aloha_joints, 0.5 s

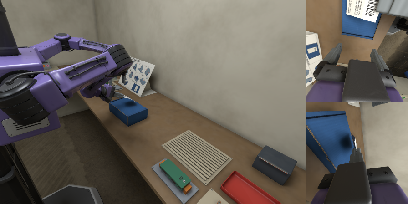R joints 108 -3 57 111 -114 -102 71, 495 65 156, 91 4 -42, 42 2 91, 0. L joints 110 42 70 95 -45 -99 -7, 532 183 196, 0 0 -100, -100 -5 0, 91. Torso joints 757. Base. Camera 106 -711 563, 57 68 -46, 78 -63 5
[1.916, 0.725, 1.219, 1.651, -0.788, -1.733, -0.128, 0.97, 1.883, -0.045, 0.989, 1.931, -1.984, -1.782, 1.233, 0.00, 0.757, 0.000, 0.000, 0.000]

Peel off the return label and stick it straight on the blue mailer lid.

[1.916, 0.726, 1.219, 1.652, -0.788, -1.732, -0.129, 0.97, 1.856, -0.051, 0.943, 1.933, -2.040, -1.763, 1.260, 0.00, 0.757, 0.000, 0.000, 0.000]
